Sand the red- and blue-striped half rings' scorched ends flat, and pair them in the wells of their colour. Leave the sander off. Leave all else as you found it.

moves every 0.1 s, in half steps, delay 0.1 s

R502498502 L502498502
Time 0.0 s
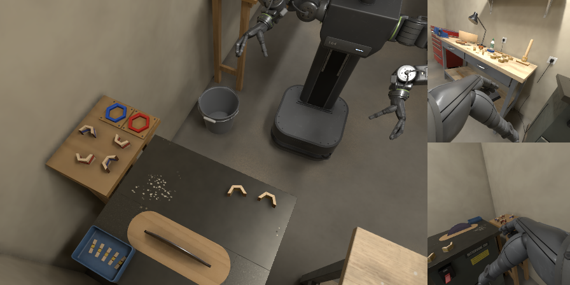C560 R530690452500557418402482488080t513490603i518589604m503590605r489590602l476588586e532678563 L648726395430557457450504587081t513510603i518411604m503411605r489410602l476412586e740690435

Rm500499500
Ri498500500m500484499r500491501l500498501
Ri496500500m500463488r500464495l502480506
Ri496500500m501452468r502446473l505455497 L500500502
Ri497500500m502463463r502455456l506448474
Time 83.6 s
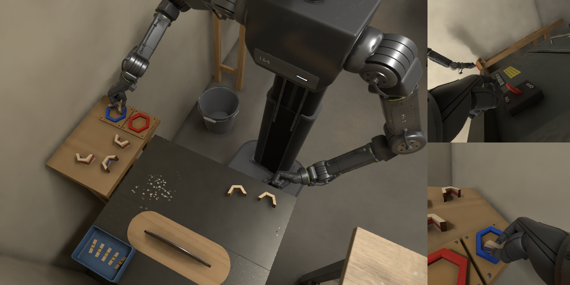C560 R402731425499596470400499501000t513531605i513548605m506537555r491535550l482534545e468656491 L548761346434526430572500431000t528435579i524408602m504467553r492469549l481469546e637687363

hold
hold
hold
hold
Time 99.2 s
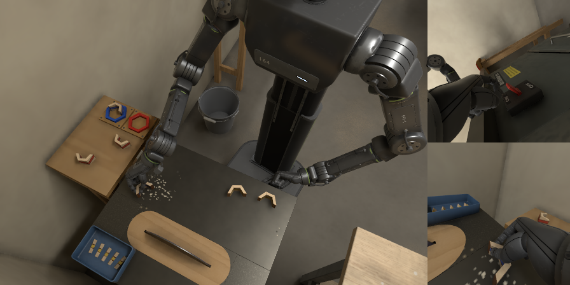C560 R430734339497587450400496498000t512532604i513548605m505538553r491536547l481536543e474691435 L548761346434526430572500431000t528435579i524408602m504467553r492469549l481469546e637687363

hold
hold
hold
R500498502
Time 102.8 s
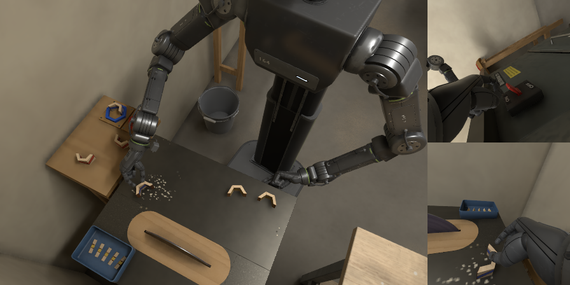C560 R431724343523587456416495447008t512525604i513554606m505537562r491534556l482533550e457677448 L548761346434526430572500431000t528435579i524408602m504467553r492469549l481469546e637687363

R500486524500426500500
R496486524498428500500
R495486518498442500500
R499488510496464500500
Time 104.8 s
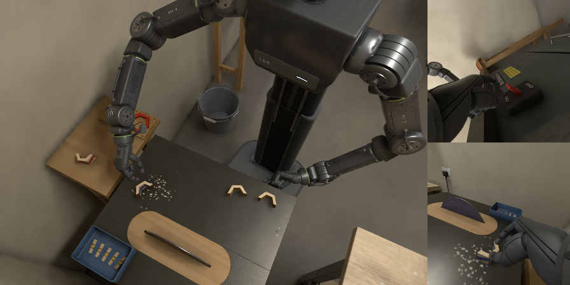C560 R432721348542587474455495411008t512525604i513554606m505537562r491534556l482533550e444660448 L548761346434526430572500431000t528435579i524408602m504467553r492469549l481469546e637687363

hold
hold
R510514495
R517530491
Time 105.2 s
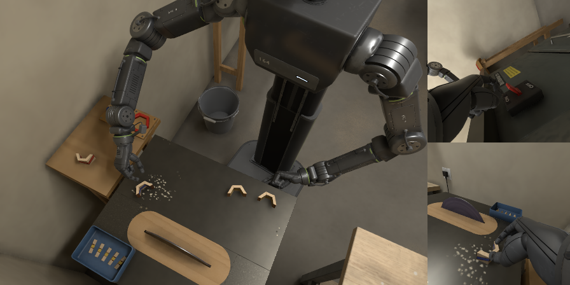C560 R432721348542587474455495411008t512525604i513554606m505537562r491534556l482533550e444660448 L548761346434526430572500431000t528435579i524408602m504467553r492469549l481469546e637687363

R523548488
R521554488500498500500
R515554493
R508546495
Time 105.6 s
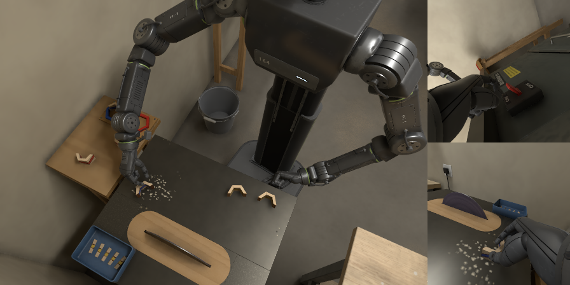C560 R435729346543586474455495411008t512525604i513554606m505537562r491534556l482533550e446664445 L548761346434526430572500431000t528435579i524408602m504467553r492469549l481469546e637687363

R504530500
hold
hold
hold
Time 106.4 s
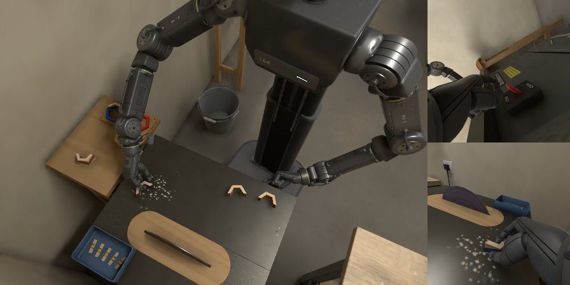C560 R436734346543587474455495411008t512525604i513554606m505537562r491534556l482533550e448667443 L548761346434526430572500431000t528435579i524408602m504467553r492469549l481469546e637687363

Rt500504500i500495500
hold
Rt500505500i500494500
Rt501504500i501494500
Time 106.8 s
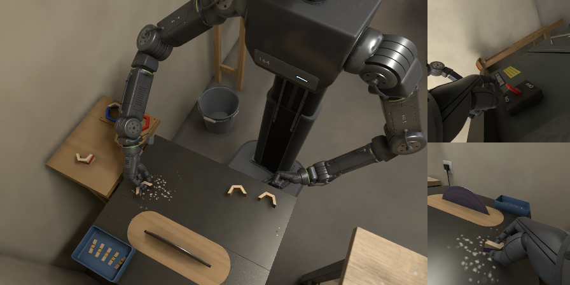C560 R436734346543587474455495411003t512528604i513551606m505537562r491534556l482533550e448667443 L548761346434526430572500431000t528435579i524408602m504467553r492469549l481469546e637687363

Rt501504500i501494500
Rt501500500
Rt500505498i501494497m500500499r500500499l500500499
Rt500510497i501490496m500500497r500500498l500500498
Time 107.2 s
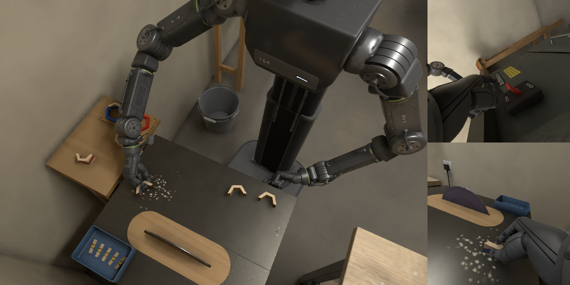C560 R436734346543587474455495411001t513528605i514547606m505537562r491534556l482533550e448667443 L548761346434526430572500431000t528435579i524408602m504467553r492469549l481469546e637687363

Rt501514495i502489495r500500497l501500498
Rm500500497l501500498
Ri502488496m500500497r500500498l501501498
Ri502488495r500500498
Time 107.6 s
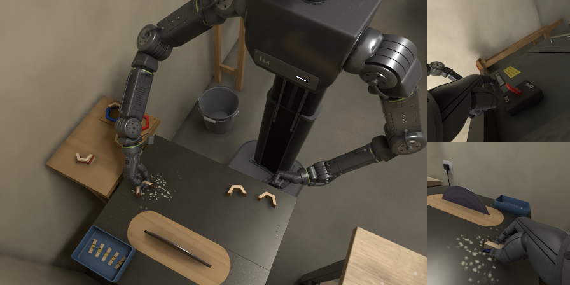C560 R436734346543587474455495411000t513530604i514547606m506537559r491534553l482533548e448667443 L548761346434526430572500431000t528435579i524408602m504467553r492469549l481469546e637687363

Rm500500497r500500498l500500498
hold
Rm500500497r500500498l500500498
hold
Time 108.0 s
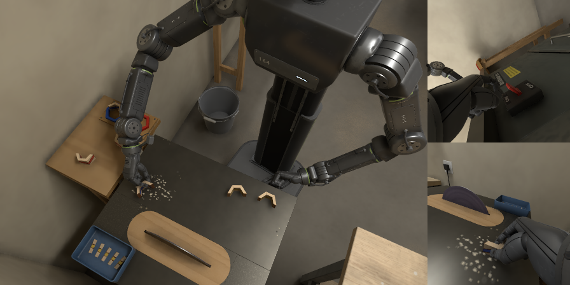C560 R436734346543587474455495411000t513530604i514547605m506537556r492533551l482533546e448667443 L548761346434526430572500431000t528435579i524408602m504467553r492469549l481469546e637687363

hold
R502484500500502500500m500501498r500501498l500501498
R504464496500504500500
R512456475500516500500
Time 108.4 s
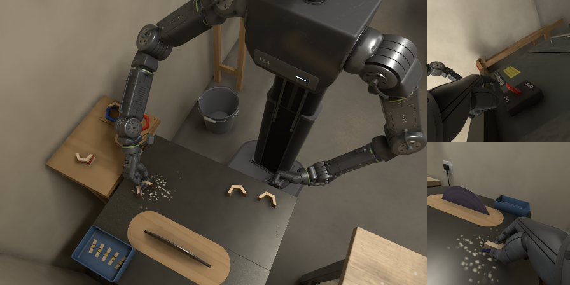C560 R436733346543587474455495411000t513530604i514547605m506537553r492534549l482534544e448667443 L548761346434526430572500431000t528435579i524408602m504467553r492469549l481469546e637687363

R524462446500532500500
R538476419500546500500t502512496r500501499
R544484400498556500500
R544490398498562500500
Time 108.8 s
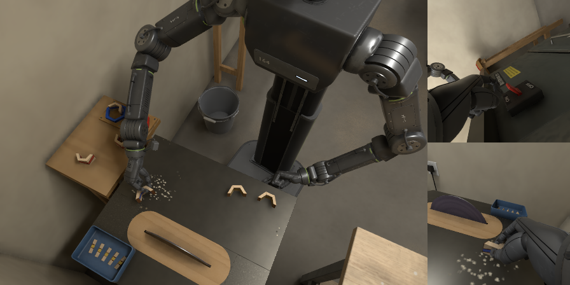C560 R440728337538587468441496420000t513530604i514547605m506538553r492535548l482535543e447666441 L548761346434526430573500431000t528435579i524408602m504467553r492469549l481469546e637687363

R545494402498564500500
R552496418498566500500e600584422
R561498433500566502500e604574424
R570498450500566502500
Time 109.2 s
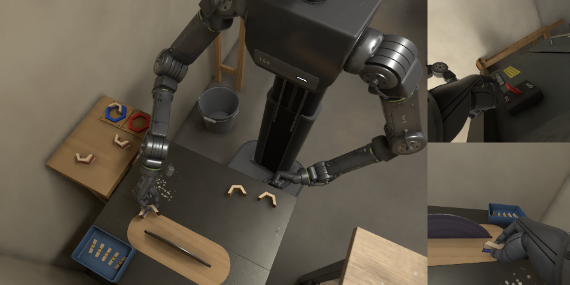C560 R447727321525586456417496445000t513530604i514547605m506538553r492535547l482535543e460681429 L548761346434526430573500431000t528435579i524408602m504467553r492469549l481469546e637687363

R579498462500566502500
R584500469500564500500
R586504471500564500500
R569514465500556500500
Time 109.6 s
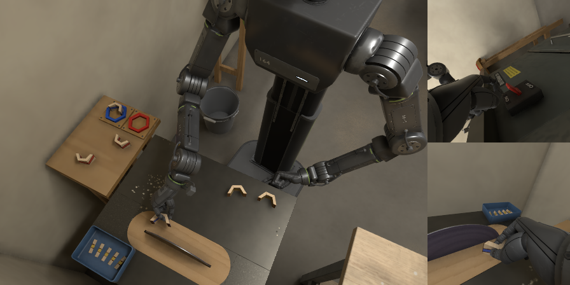C560 R458727313508586450403496478000t513530604i514547605m506538553r492535547l482535543e477690418 L548761346434526430573500431000t528435579i524408602m504467553r492469549l481469546e637687363

R547524456500544502500
R520530452500528502500
R501532458
R492522473
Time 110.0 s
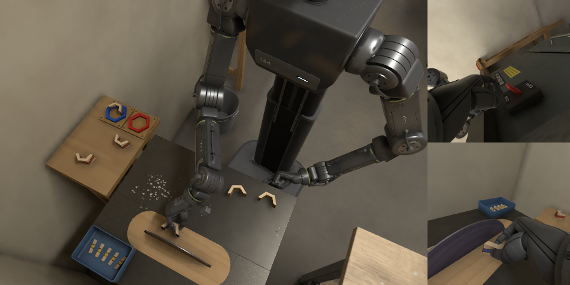C560 R465731306495586450400495501000t513530604i514547605m506538553r492535547l482535543e491691405 L549761346434526430573500431000t528435579i524408602m504467553r492469549l481469546e637687363

R493512488
hold
hold
R500498502
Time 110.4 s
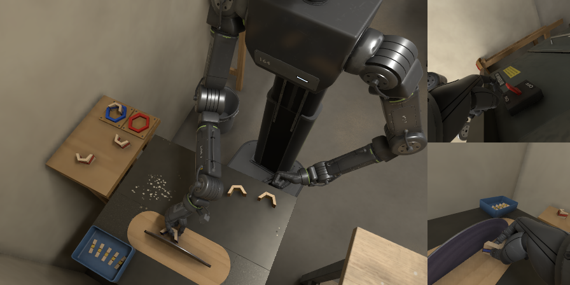C560 R464733303494586450400495503000t513530604i514547605m506538553r492535547l482535543e493689400 L548761346434526430572500431000t528435579i524408602m504467553r492469549l481469546e637687363

hold
Rt503512496i501488496r500501500
hold
hold
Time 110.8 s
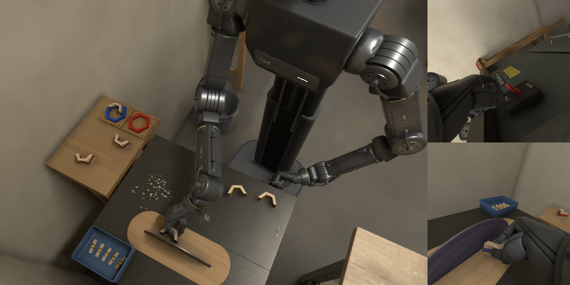C560 R464733303494586450400495502000t513530604i514547606m506538553r492536547l482535543e493689400 L548761346434526430572500431000t528435579i524408602m504467553r492469549l481469546e637687363

hold
hold
hold
R498500504
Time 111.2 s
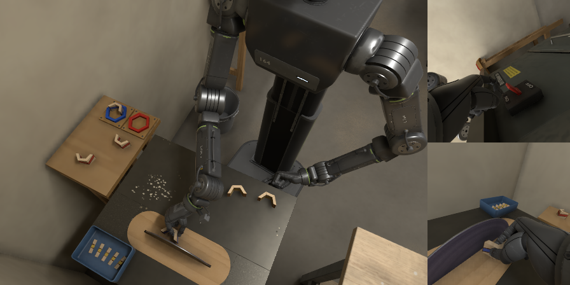C560 R464733303494586450400495502000t514530604i513547606m506538553r492536547l482535543e493689400 L548761346434526430572500431000t528435579i524408602m504467553r492469549l481469546e637687363

R496500504
hold
hold
hold
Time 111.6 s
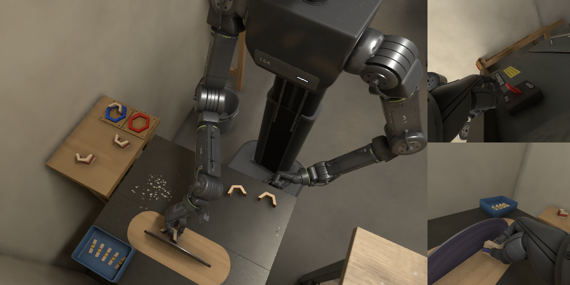C560 R464733303494586450400495502000t514530604i513547606m506538553r492536547l482535543e492689400 L548761346434526430572500431000t528435579i524408602m504467553r492469549l481469546e637687363

R500498502
hold
hold
R498500502500492500500t500512496i502488495
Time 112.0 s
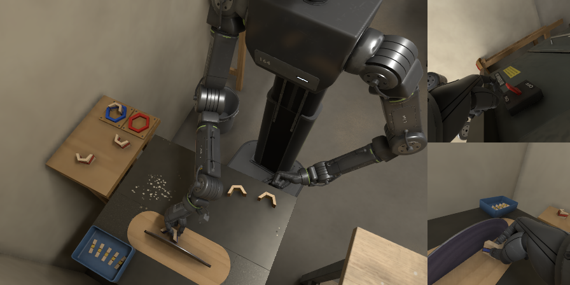C560 R464733303494586450400495502000t514530604i513547606m506538553r492536547l482535543e492689400 L548761346434526430572500431000t528435579i524408602m504467553r492469549l481469546e637687363

R494504504500486500500t501515495i503485494
R492508505500480500500i503484493e473500518
R492508503500478500500t501516494
R492504501500478500500
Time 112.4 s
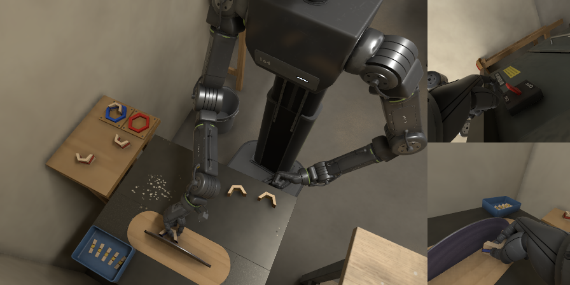C560 R463734303498587450400495495000t513531604i516546606m506538553r492536547l482535543e491689402 L549761346434526430572500431000t528435579i524408602m504467553r492469549l481469546e637687363

R494502498500480498500t502515494
R494502498500484498500
R494500498500488500500
R494500498498490500500
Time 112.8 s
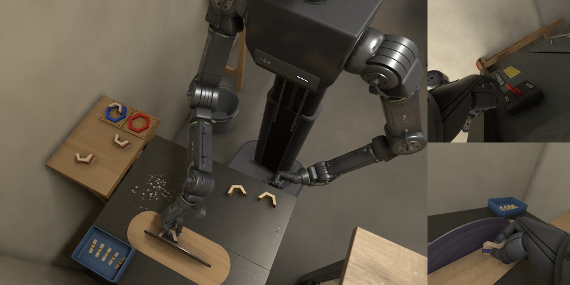C560 R463734303504587450401496484000t514530604i516546606m506538553r492536547l482535543e487689404 L548761346434526430572500431000t528435579i524408602m504467553r492469549l481469546e637687363

R494500496498490500500
hold
R498500500500496500500
hold
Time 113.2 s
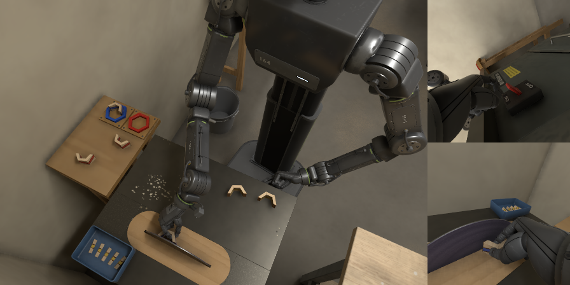C560 R462734302506586450402495480000t515530604i516546606m506538553r492536547l482535543e485689404 L548761346434526430572500431000t528435579i524408602m504467553r492469549l481469546e637687363

Rt501513495i500487494
Rt500512496i499489495
Rt500508498i498493497
R500502502m500500501
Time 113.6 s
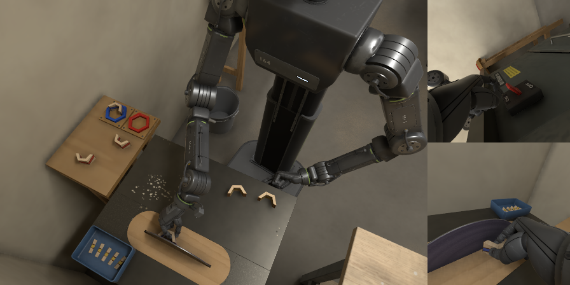C560 R462734302506586450402495479000t515530604i515546605m506538553r492536547l482535543e485689405 L548761346434526430572500431000t528435579i524408602m504467553r492469549l481469546e637687363

R500504500t501509497
Rt501511497i502490497
R498504498t501513496i502489496
Rt501514495i502487495m500500499
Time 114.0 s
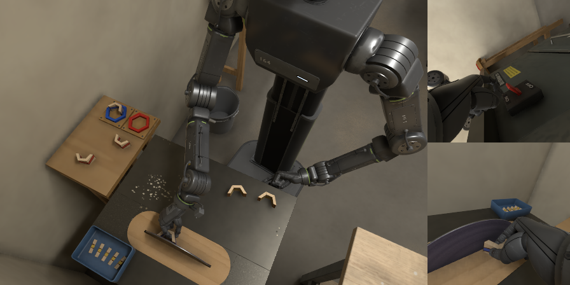C560 R462734302506586450402495479000t514530604i514547606m506538554r492536547l482535543e485689404 L549761346434526430572500431000t528435579i524408602m504467553r492469549l481469546e637687363

R498504496t501515494i502486494
R498504496t501516494i503485494
R498504496
hold
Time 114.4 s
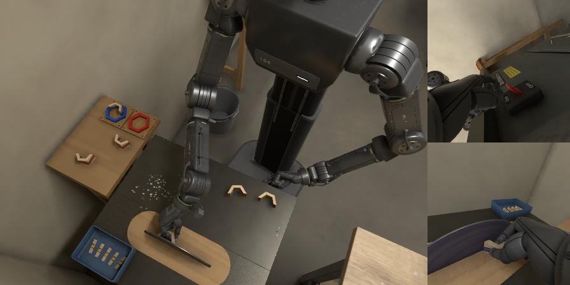C560 R461735302506586450402495479000t515530604i516546606m506538553r492536547l482535543e485688404 L548761346434526430572500431000t528435579i524408602m504467553r492469549l481469546e637687363

R498502498
hold
R498500498
hold
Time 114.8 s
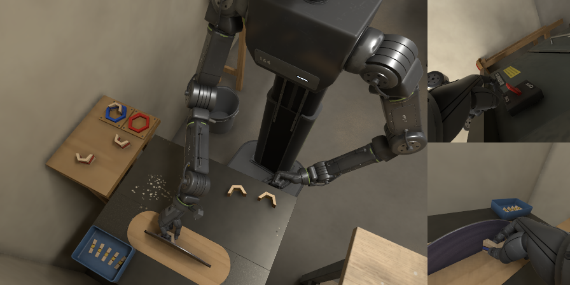C560 R461735301506586450402495479000t517529605i519546606m506538553r492536547l482535543e485688403 L548761346434526430572500431000t528435579i524408602m504467553r492469549l481469546e637687363

hold
hold
hold
hold
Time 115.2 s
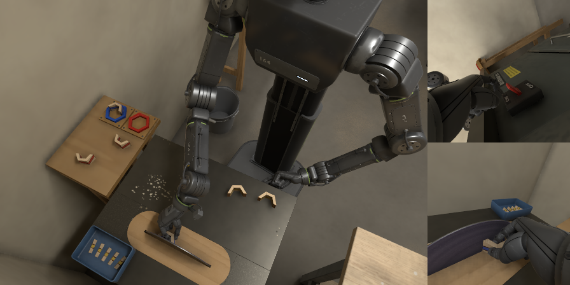C560 R461735301506587450402495479000t517529605i519546606m506538553r492536547l482535543e485688403 L548761346434526430572500431000t528435579i524408602m504467553r492469549l481469546e637687363

hold
R500502498
hold
hold
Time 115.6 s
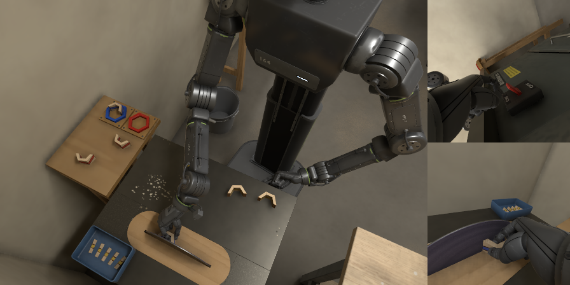C560 R461735301506587450402495479000t517529605i519546606m506538553r492536547l482535543e485688403 L548761346434526430572500431000t528435579i524408602m504467553r492469549l481469546e637687363

R500502498
Ri497485493
hold
hold
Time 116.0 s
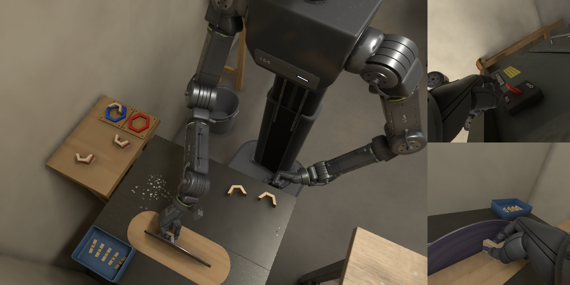C560 R461735301506586450402495479000t517529605i519546606m506538553r492536547l482535543e485688403 L548761346434526430572500431000t528435579i524408602m504467553r492469549l481469546e637687363

hold
hold
hold
hold
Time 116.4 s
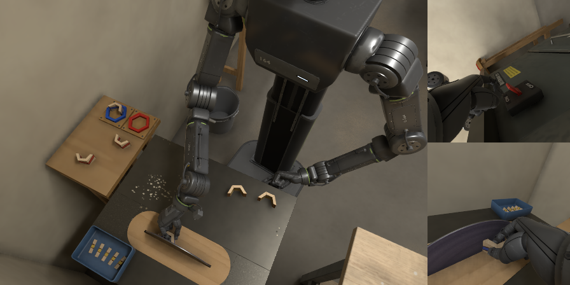C560 R461735301506586450402495479000t517529605i520545606m506538553r492536547l482535543e485688403 L548761346434526430572500431000t528435579i524408602m504467553r492469549l481469546e637687363

R500502498
hold
hold
hold
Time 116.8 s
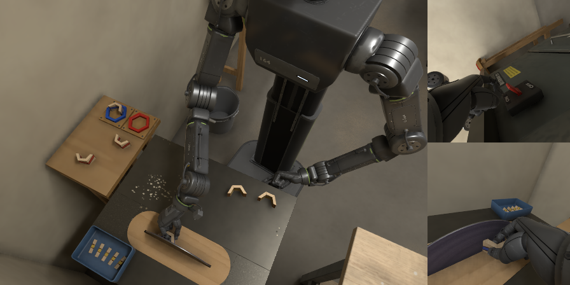C560 R461735301506586450402495479000t517529605i520545606m506538553r492536547l482535543e485688403 L548761346434526430572500431000t528435579i524408602m504467553r492469549l481469546e637687363

hold
hold
Rt499517494
hold
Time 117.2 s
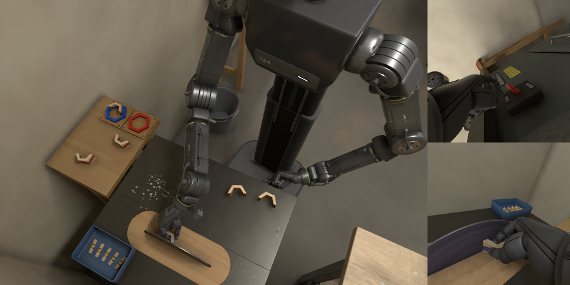C560 R461735301506586450402495479000t517529605i520545606m506538553r492536547l482535543e485688403 L548761346434526430572500431000t528435579i524408602m504467553r492469549l481469546e637687363

hold
R502502500500504500500
R504500504500508500500
R509496507500514500500
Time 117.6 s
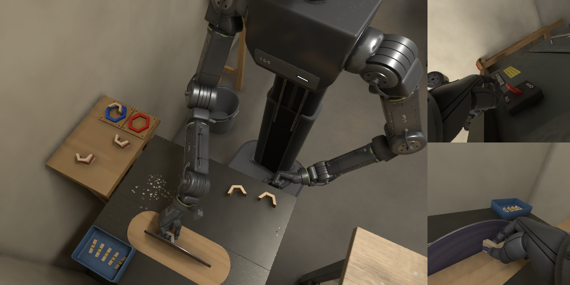C560 R461735301506586450402495480000t518529605i520545606m506538553r492536547l482535543e485688403 L548761346434526430572500431000t528435579i524408602m504467553r492469549l481469546e637687363

R511490511500516500500
R513486517500516500500
R514484523500514500500
R514486527t501515494i496487494
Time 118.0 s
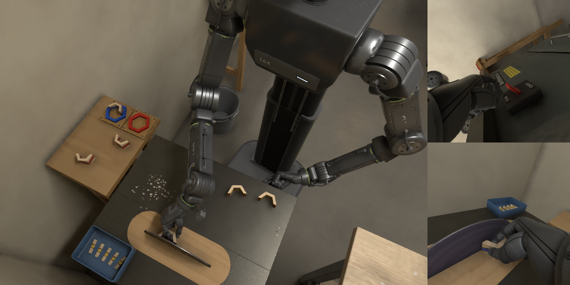C560 R463734303502587450401496489000t516529605i520545606m506538553r492536547l482535543e488689403 L548761346434526430573500431000t528435579i524408602m504467553r492469549l481469546e637687363

R514488527500502500500t501510497i495492497
Rt502508497i497494497m500500501
R505496512t501509497i501495498
Rt500508497i501494498r500500501l500500501
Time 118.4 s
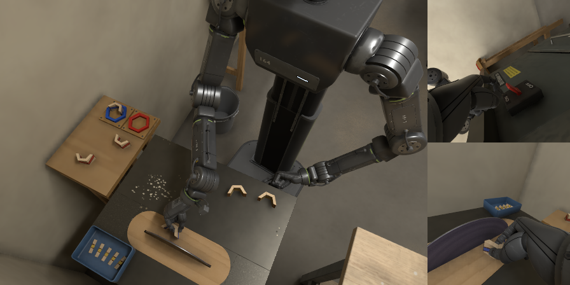C560 R465732306501587450401495491000t515530604i514547606m506538553r492536547l482535543e489691406 L548761346434526430572500431000t528435579i524408602m504467553r492469549l481469546e637687363

Rt500507498
hold
hold
hold
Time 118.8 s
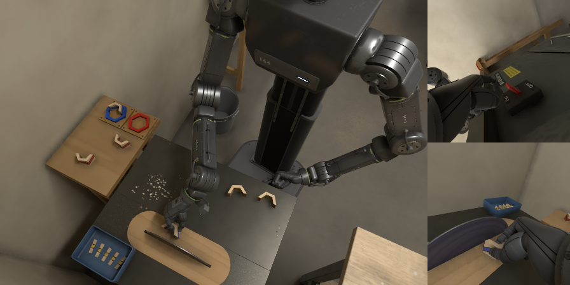C560 R465732307501587450401495490000t515530604i513548606m506538554r492536548l481535544e489691407 L548761346434526430572500431000t528435579i524408602m504467553r492469549l481469546e637687363

hold
Rt499507498i501492497m500500501
R500498506
R508492519
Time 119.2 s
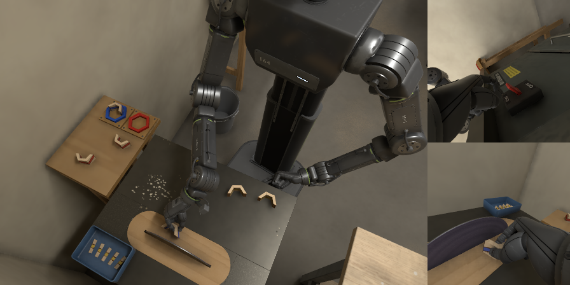C560 R465732307501587450401495490000t514530604i513547606m506538554r492536548l481535544e489691407 L548761346434526430572500431000t528435579i524408602m504467553r492469549l481469546e637687363

R517484537498498500500
R524466550498494502500e488516553
R524456552498486506500
R515464537497472512500t500509497i502491497
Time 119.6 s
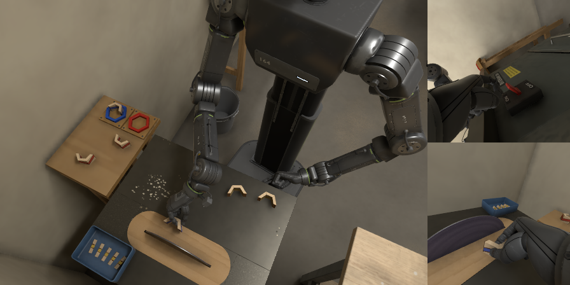C560 R467729312501586450401495489000t514530604i513547606m506538554r492536548l481535544e489693412 L548761346434526430572500431000t528435579i524408602m504467553r492469549l481469546e637687363

R504484520495460516500t500510496i502489496m500500499r500500499l501500499
R497514508495458516500t500512496i502487496
R494534504495464514500i502487495
R498544502t501513496i502486495m500500499
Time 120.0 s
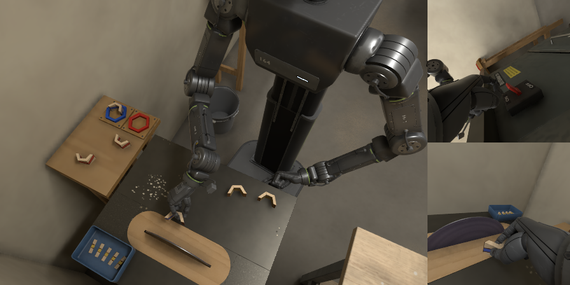C560 R468727315504586449406486469000t513531604i513547606m506538554r492536548l482535543e483693420 L548761346434526430572500431000t528435579i524408602m504467553r492469549l481469546e637687363

R500542502t502514495i503486494
R500528502
hold
hold
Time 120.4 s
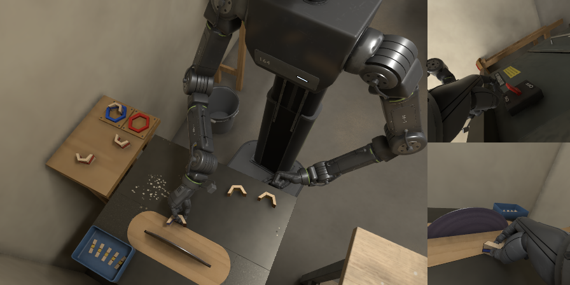C560 R468733315505585448409483463000t513530604i516546606m506538553r492536547l482535543e482693422 L548761346434526430572500431000t528435579i524408602m504467553r492469549l481469546e637687363

hold
hold
hold
hold
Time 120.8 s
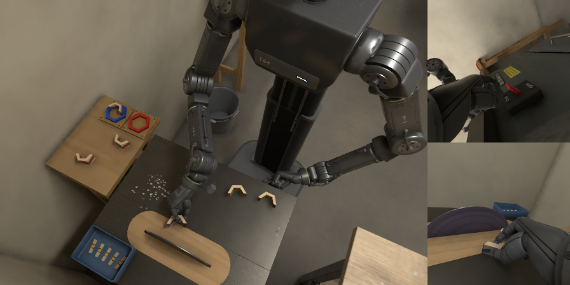C560 R468734315505585448409483463000t513531604i516546606m506538553r492536547l482535543e482693422 L548761346434526430572500431000t528435579i524408602m504467553r492469549l481469546e637687363

Rl500501500
Rt501507498i499493498
Rt500499500i500501500l500499500
Rl500499500
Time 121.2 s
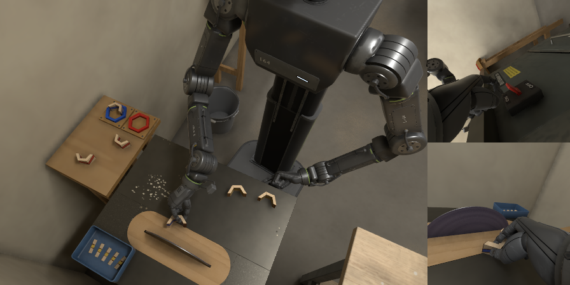C560 R468734315505585448409483463000t513530604i516547606m506538553r492536547l482535543e482693422 L548761346434526430572500431000t528435579i524408602m504467553r492469549l481469546e637687363

Rt500498500i501501500
Rt500498500i500502500
Rt500497500i500503500
Rt500495500i498506499m500499504r500499503l500500501
